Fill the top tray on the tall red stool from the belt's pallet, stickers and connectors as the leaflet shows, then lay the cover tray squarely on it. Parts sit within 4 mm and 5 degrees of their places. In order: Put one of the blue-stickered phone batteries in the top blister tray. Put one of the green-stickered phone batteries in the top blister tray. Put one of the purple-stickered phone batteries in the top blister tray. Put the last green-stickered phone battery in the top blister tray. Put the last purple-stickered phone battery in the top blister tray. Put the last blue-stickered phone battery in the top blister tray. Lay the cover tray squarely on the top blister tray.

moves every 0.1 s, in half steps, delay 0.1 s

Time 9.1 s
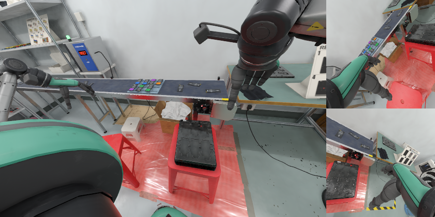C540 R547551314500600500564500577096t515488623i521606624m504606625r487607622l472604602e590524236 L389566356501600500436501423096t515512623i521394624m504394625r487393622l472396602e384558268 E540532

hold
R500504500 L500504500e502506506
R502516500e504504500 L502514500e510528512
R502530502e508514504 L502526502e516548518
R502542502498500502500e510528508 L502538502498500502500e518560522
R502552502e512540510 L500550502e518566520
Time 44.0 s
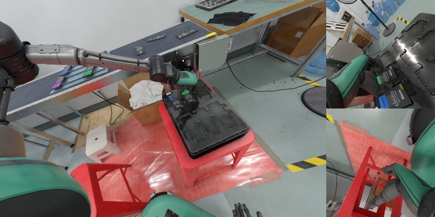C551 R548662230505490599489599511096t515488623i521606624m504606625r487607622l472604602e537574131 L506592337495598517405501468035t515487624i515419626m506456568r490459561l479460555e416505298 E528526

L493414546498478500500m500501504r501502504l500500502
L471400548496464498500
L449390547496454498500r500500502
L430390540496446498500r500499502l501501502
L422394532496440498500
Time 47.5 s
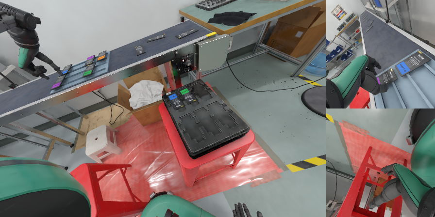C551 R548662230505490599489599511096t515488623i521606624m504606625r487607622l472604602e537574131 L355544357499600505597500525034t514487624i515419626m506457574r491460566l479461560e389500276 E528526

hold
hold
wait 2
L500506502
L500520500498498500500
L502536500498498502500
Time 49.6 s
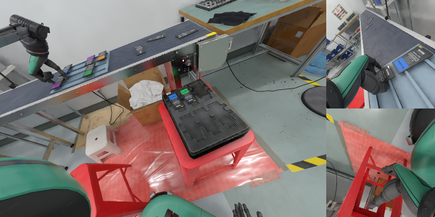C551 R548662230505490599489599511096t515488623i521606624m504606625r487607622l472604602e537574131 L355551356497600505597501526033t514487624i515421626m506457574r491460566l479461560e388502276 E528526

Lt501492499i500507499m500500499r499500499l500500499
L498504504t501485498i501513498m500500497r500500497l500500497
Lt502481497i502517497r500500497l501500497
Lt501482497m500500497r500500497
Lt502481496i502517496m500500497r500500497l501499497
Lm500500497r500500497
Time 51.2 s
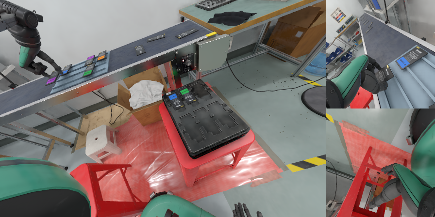C551 R548662230505490599489599511096t515488623i521606624m504606625r487607622l472604602e537574131 L362541354497600506598501519025t515482624i515426625m506456563r490459557l479459551e386499271 E528526

L640498496498552498500e488494467
L644504496498558498500e491498477
L642504496498564498500e493500484
L640502496498566498500e495500490
L634502498498568496500e498502498
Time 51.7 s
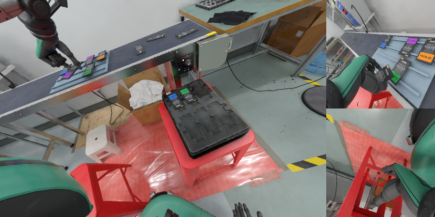C551 R547662230505490599489599511096t515488623i521606624m504606625r487607622l472604602e537574131 L397539350499600506596502471026t514482624i515426625m506455562r490458556l478459551e382497264 E528526

L630504500498568496500
L626504499498568496500
L622502497498568498500
L620502497498568498500
L618502499498568498500
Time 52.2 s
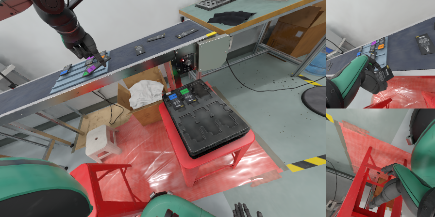C551 R548662230505490599489599511096t515488623i521606624m504606625r487607622l472604602e537574131 L430539346503600504563502422026t514482624i515426625m506455562r490458556l478459551e383498265 E528526

L618502499498568496500
L618502499498568496500
L618502499500568496500
L618502499500568496500
L620508499500568496500
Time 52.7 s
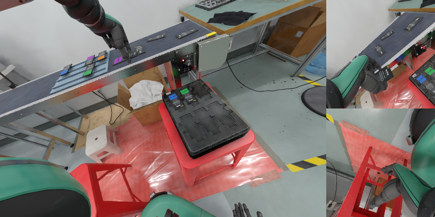C551 R548662230505490599489599511096t515488623i521606624m504606625r487607622l472604602e537574131 L461539343504600501507501400026t514482624i515426625m506455562r490458556l478459551e389493271 E528526

L620516501498568496500
L620536503498568496500
L616556507500568496500
L606584510500566496500
L595602512500566496500
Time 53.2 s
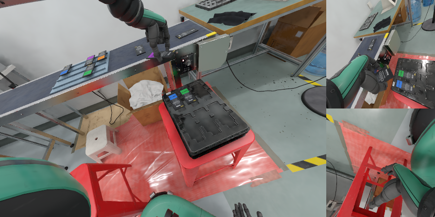C551 R547662230505490599489599511096t515488623i521606624m504606625r487607622l472604602e537574131 L491545341503600497449499414026t514482624i515426625m506455562r490458556l478459551e402488281 E528526

L589616513500562496500
L587618513500558496500
L579618513500550496500
L565612512500540496500
L542600508500528498500
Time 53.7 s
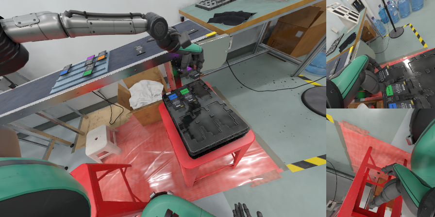C551 R547662230505490599489599511096t515488623i521606624m504606625r487607622l472604602e537574131 L515572342501600495412499453026t514482624i515426625m506455562r490458556l478459551e420500298 E528526

L522582503502518498500
L510558503502510498500
L502538502
L500520502500500498500
L498510502
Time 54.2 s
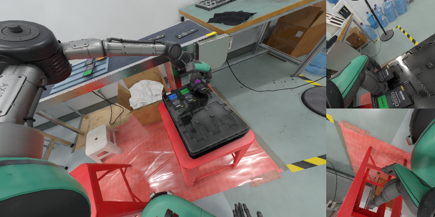C551 R547662230505490599489599511096t515488623i521606624m504606625r487607622l472604602e537574131 L521590342501600495405499468026t514482624i515426625m506455562r490458556l478459551e428512304 E528526

hold
L500502502
hold
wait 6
L500508500498500496500
L502516498498500492500
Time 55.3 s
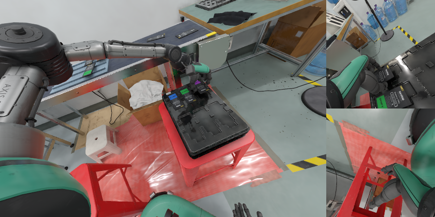C551 R547662230505490599489599511096t515488623i521606624m504606625r487607622l472604602e537574131 L521592342502600495405500467026t514482624i515426625m506455562r490458556l478459551e428513304 E528526

L500522498
L498522500498502496500
L498518500
L498516502500500498500
hold
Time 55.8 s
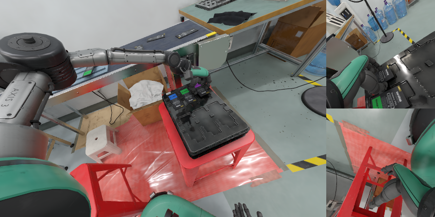C551 R547662230505490599489599511096t515488623i521606624m504606625r487607622l472604602e537574131 L522596341506600493405503468026t514482624i515426625m506455562r490458556l478459551e427517304 E528526

hold
hold
hold
hold
L500504502t500491499i501509499
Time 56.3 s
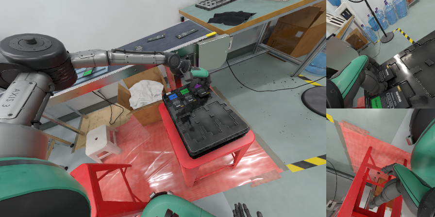C551 R548662230505490599489599511096t515488623i521606624m504606625r487607622l472604602e537574131 L522596342506600494405504468026t514482624i515426625m506455562r490458556l478459551e427517304 E528526

Lt500501500i500501500
L500502502i500499500
Lt500502500i500499500
L500498502t500502500i500498500
L500494502t500503500i500498500
L500484502t500504500i500496500m500501504r500500503l500501502
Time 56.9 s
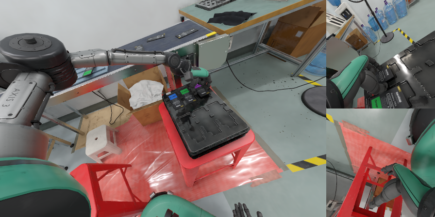C551 R547662230505490599489599511096t515488623i521606624m504606625r487607622l472604602e537574131 L522596341506600494405504468030t514484624i514424626m506455562r490458556l478459551e427517304 E528526

L498474502t501502500m500502507r500501504l500502505
L498460502m500502507r500503504
L498448502498498500500m500500506r500501505
L490426503498486500500m500500505r500500504l500500502
L478410505496472500500r500499503
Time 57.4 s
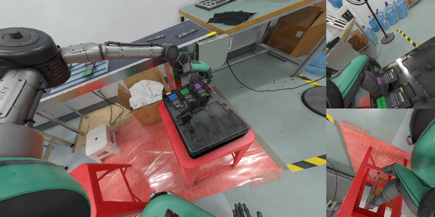C551 R547662230505490599489599511096t515488623i521606624m504606625r487607622l472604602e537574131 L522588341506600494405504468033t515487624i514420626m506457570r490460562l478461556e425513303 E528526

L460396506494458498500m500500502r500500502l501500502
L443394509492448498500r500500502
L435396508494444496500l500500502
L435404508494440496500l500500501
L433414508494440496500
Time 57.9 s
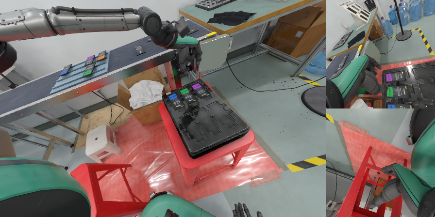C551 R548662230505490599489599511096t515488623i521606624m504606625r487607622l472604602e537574131 L511561343511599493425504434033t515487624i514420626m506457574r490460566l479461559e414495293 E528526

L431424508494440498500e473450444
L424438506494438496500
L418452505494438496500
L411468507496438496500
L409482507496438496500
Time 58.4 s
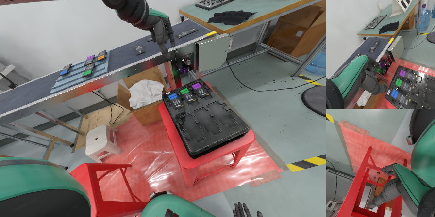C551 R547662230505490599489599511096t515488623i521606624m504606625r487607622l472604602e537574131 L492542345520598498471503404033t515487624i514420626m506457574r490460566l478461559e403485279 E528526

L410494505498438496500
L410500505498440496500
L410504505498440496500
L408504505500438496500
L408504503500438496500
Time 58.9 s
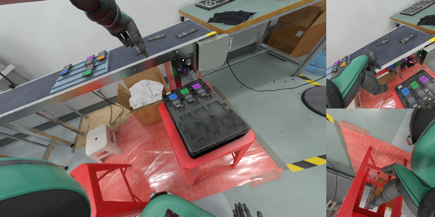C551 R547662230505490599489599511096t515488623i521606624m504606625r487607622l472604602e537574131 L469539348524597509526502404033t515487624i514420626m506457574r490460566l478461559e395484270 E528526

L408504503502438496500
L408506505502438496500e499488482
L408506505502438496500e503484486
L404504504504438498500
L402504504504438498500
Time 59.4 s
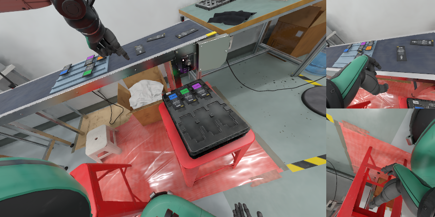C551 R548662230505490599489599511096t515488623i521606624m504606625r487607622l472604602e537574131 L446540350521595524573500432033t515487624i514420626m506457574r490460566l478461559e392484265 E528526

L398506504504436498500
L393504506504436500500
L385504507506438500500e506494500
L379504509506440500500e506496502
L383508517504446500500e505502512
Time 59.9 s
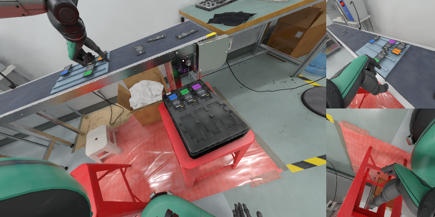C551 R547662230505490599489599511096t515488623i521606624m504606625r487607622l472604602e537574131 L419540354507593537598500482033t515487624i514420626m506457574r490460566l478461559e391484264 E528526

L394512526504454502500e508508527
L422520540502468502500e514510539
L451524547502480502500
L475520543500490502500
L488514531
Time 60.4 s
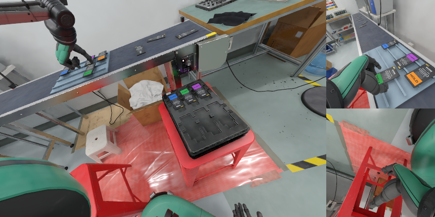C551 R548662230505490599489599511096t515488623i521606624m504606625r487607622l472604602e537574131 L396543363494591540598499517033t515487624i514420626m506457574r490460566l478461559e394486271 E528526

L495506518
L498504508
hold
hold
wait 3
L496518502500498502500
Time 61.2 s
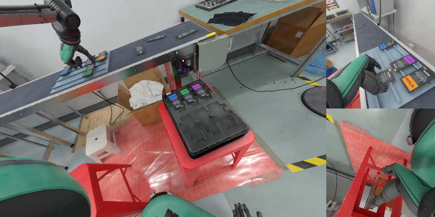C551 R548662230505490599489599511096t515488623i521606624m504606625r487607622l472604602e537574131 L395545367492591540598500519033t515487624i514420626m506457574r490460566l478461559e396487274 E528526

L494532502500494502500
L494536502
L496528502
L498516500
hold
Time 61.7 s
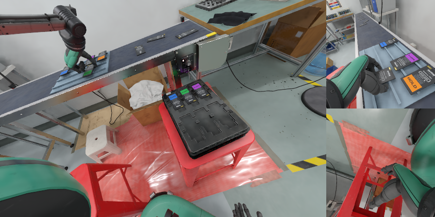C551 R548662230505490599489599511096t515488623i521606624m504606625r487607622l472604602e537574131 L394551367490591540598501521033t515487624i514420626m506457574r490460566l478461559e396489276 E528526

hold
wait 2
Lt499494501i500506500
Lt499490501i500510500
Lt500494500i501505500
Lt500488498i502510498m500500497r500500497l500500498
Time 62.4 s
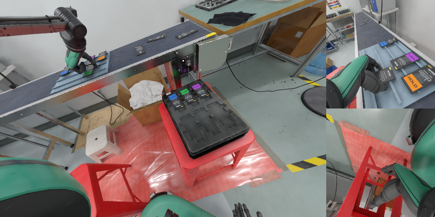C551 R547663230505490599489599511096t515488623i521606624m504606625r487607622l472604602e537574131 L394551366491591540598500521028t516484625i514425626m506457574r490460566l478461559e396489276 E528526

Lt500482496i502515496l501500497
Lt500481496i501515496m500500497r500500497
Lt500480496i501516497m500500497r500500497l501499498
Li502516497m500500497r500500497l501500498
Lm500500497r500500497l500500498
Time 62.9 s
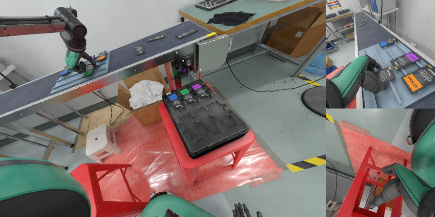C551 R547663230505490599489599511096t515488623i521606624m504606625r487607622l472604602e537574131 L394551366491591540598500521025t516482624i515427625m506457569r490460562l479460556e396489276 E528526

Lm500500497r500500497l500500498
L500502502
L500500502m500500497r500499497l500499498
L500488500
L500470498
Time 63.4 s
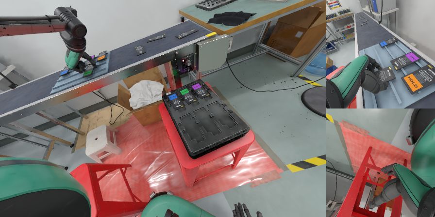C551 R548662230505490599489599511096t515488623i521606624m504606625r487607622l472604602e537574131 L394551366491591540598501521025t515482624i515426625m506456565r490459557l479460552e396489276 E528526

L513458487500506502500t502482496i502517496m500499498r499499499l500499499
L534454472500516500500
L561460457500528500500e483476445
L585476443498542500500e480480435
L600492438498552500500e474488432
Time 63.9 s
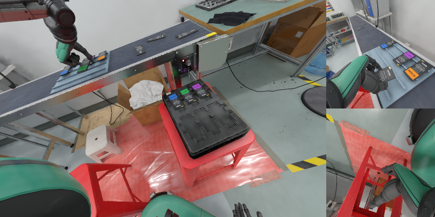C551 R548662230505490599489599511096t515488623i521606624m504606625r487607622l472604602e537574131 L403540358496591541600501507026t516482624i515426625m506456563r490458556l478458551e393485268 E528526

L604500438498558498500e472500434
L599500444498562498500e472506438
L593502449498564498500e473514442
L587500457498564498500e475518450
L582502463498564498500e478522461
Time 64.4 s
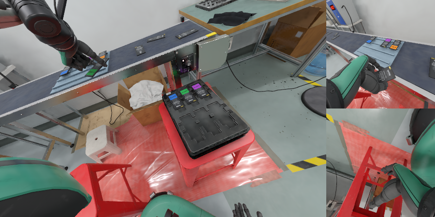C551 R548662230505490599489599511096t515488623i521606624m504606625r487607622l472604602e537574131 L428539341518591537589502454026t516482624i515426625m506456563r490458556l478458551e385485252 E528526

L580502471498564498500e480524469
L577502476498564498500
L577500482498564498500
L575500488500564498500
L573500486500562498500
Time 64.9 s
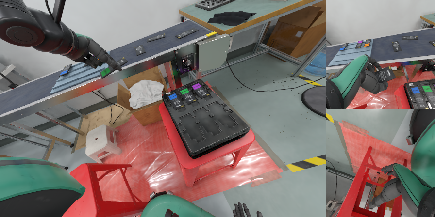C551 R548662230505490599489599511096t515488623i521606624m504606625r487607622l472604602e537574131 L449539332535591521549501413026t516482624i515426625m506456563r490458556l478458551e379491245 E528526

L575500480500562498500
L578500474500562498500
L580502467498564498500
L584506463498564498500
L587516459498562498500
